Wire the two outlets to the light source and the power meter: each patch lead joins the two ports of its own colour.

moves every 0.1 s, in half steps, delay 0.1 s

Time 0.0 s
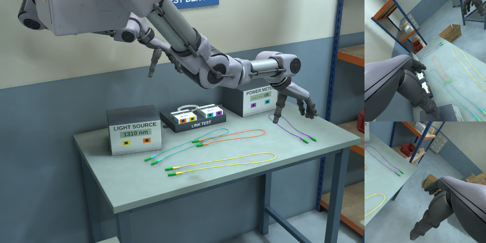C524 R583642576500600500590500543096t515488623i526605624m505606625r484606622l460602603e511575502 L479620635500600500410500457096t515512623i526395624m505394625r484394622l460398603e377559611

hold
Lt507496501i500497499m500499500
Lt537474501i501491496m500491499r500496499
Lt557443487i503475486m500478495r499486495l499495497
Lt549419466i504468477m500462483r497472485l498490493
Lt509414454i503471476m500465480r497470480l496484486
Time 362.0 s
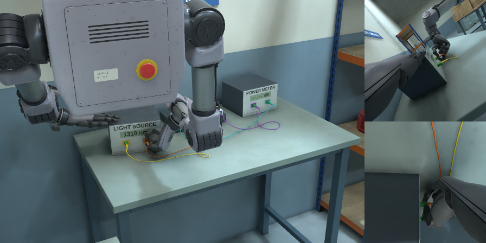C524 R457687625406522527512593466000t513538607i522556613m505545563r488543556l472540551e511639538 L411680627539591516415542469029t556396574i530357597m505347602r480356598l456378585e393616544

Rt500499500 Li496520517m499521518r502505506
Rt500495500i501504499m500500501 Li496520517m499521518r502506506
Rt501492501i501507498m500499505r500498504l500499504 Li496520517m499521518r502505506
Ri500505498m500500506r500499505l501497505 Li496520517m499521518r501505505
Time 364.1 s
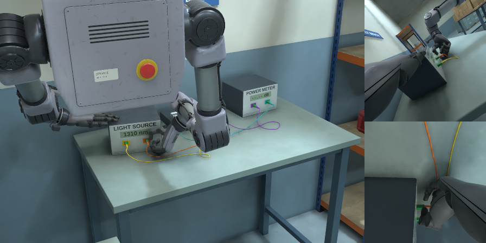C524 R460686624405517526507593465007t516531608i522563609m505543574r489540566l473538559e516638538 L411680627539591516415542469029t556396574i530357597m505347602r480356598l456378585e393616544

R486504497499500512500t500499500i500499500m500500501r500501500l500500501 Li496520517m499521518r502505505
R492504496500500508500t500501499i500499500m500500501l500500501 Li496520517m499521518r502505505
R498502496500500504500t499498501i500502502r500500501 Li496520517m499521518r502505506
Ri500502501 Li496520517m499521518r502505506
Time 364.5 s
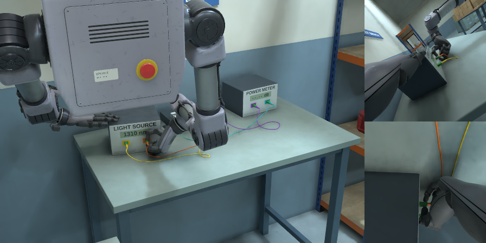C524 R457686625404510527500594465004t516532607i522560609m505543574r489540566l473538560e515638540 L411680627539591516415543469029t556396574i530357597m505347602r480356597l456378585e393616544

Ri500502501 Li496520517m499521518r502505506
Li496520517m499521518r502505506
R500504494t500504500i500497500 Li496520517m499521518r502505505
R498504494t500506500i499495500 Li496520517m499521518r502505505
R498504494 Li496520517m499520518r502505505
Rt500503500i499495500 Li496520517m499520518r502505505
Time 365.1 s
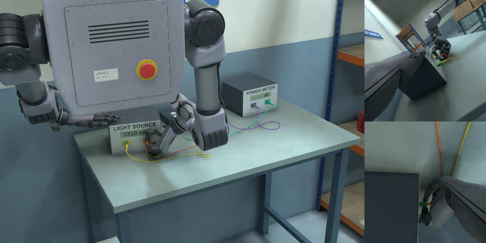C524 R457687625404510526500594465001t515534608i522558610m505543574r489540566l473538560e515638540 L411680627539590516415543469029t556396574i530357597m505347602r480355598l456378585e393616544

Rt500498500i499495500 Li496520517m499521518r502505505
Rt501501499i500498499 Li496520517m499520517r502505505
Rt501505497i499495496m500500497r500500498l500500498 Li496520517m499520517r502505506
Rt502509496i500494495r500500497 Li496519517m499520517r502505506
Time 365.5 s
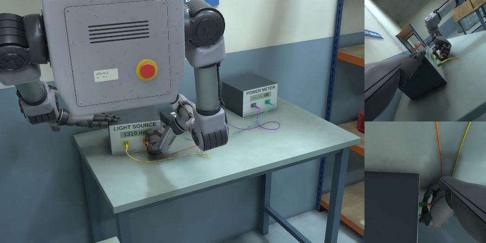C524 R457687625404510526500594465000t515534609i522555610m505543574r489540566l473538560e515638540 L411680627539590516415543469029t556396574i530357597m505347602r480356597l456378585e393616544

Rt501508496m500500497r500500497l500500497 Li496519517m499520517r502505506
Rt501509496i499492496m500500497r500500497 Li496520517m499521517r502505506
Rm500500497r500500497l500500498 Li496520517m499521518r502505506
Rm500500497r500500497l500500498 Li496520517m499521518r502505505
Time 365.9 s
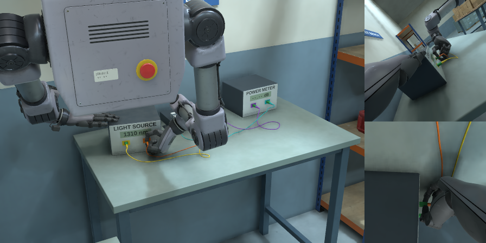C524 R457687625404510526500594465000t515537608i522554609m505543570r489540562l473538557e515638540 L411680627539591516415542469030t556396574i530356597m505346602r480355597l456378585e393616544

R502504494i499492495m500500497r500501497l500500498 Li496520517m499520518r501504504
R504504492t502509496m500500497r500501497l500500498 Li496520517m499520517r501504504
R507504490m500500497l500501498 Li496520517m499521518r502505505
Ri499491495m500500497r500501498l500501498 Li496520517m499521518r502505506
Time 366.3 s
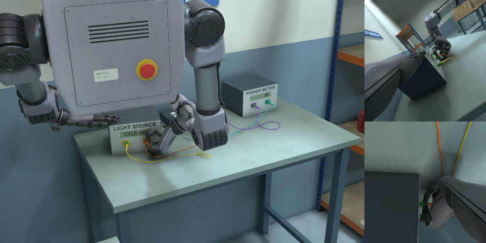C524 R457687625404510526500594465000t515537608i522554609m505543566r488541558l473538554e515638540 L411680627539591516415542469030t556396574i530357597m505346602r480355597l456378585e393616544

Li496520517m499521518r502505505
Rm500501498r500501499l500501498 Li496520517m499521518r502505505
Li496520517m499521518r502505505
Rt501505498i500496498l500501500 Li496520517m499521518r502505505
Rt500500499i500499500m500499501l500499501 Li496520517m499521518r502505506
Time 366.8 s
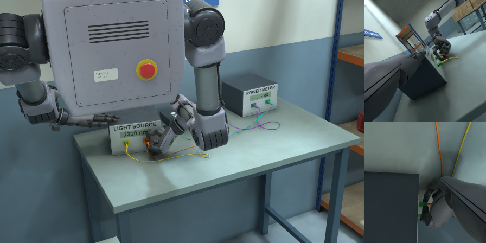C524 R457687625404510526500594465000t515536608i521554610m505544563r488542556l472539551e516638540 L411680627539591516415542469029t556396574i530357597m505347602r480356597l456378585e393616544

Rt500499500i500501500 Li496520517m499521517r502505506
Li496520517m499521517r502505506
Rt500500499i500501499 Li496520517m499520517r502505505
R500502494t500499499i500501499 Li496520516m499521518r502505505
Rt500495500i500506500m500500501r500499501l500500501 Li496520516m499521518r502505505
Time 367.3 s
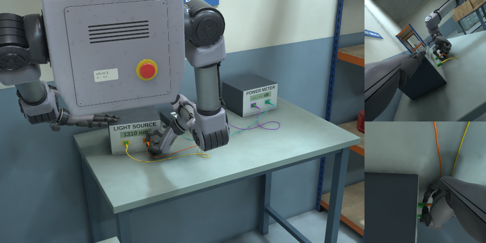C524 R457687624404510526500594465000t514534608i522556610m505543564r488542556l473538552e516638539 L411680627539591516415542469029t556396574i530357597m505347602r480356598l456378585e393616544

Rt501495500m500500505r500498505l500499504 Li496520516m499521518r502504505
Rt501497500m500500506r500499505l500499505 Li496520517m499520518r502504505
Rt501500500i501504500m500500506r500499506l500500505 Li496521517m499520518r502505506
Ri500504500m500500505r500499505l500500503 Li496521517m499521518r502505506
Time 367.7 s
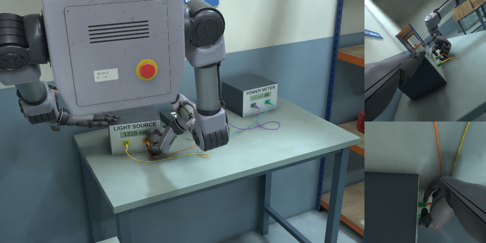C524 R457687624404510526500594465006t515530608i522559609m505543569r489541561l473537557e516638539 L411680627539591516415542469029t556396574i530357597m505346602r480355597l456378585e393616544

R502502494i500505501m500500504l500500502 Li496521517m499521518r502505505
Rt500501500r500500502 Li496521518m499521518r502504504
Ri500504501m500501502 Li496521518m499521518r502504504
R504504494r500500501 Li496521518m499521518r502504505
Li496521518m499521518r502505505
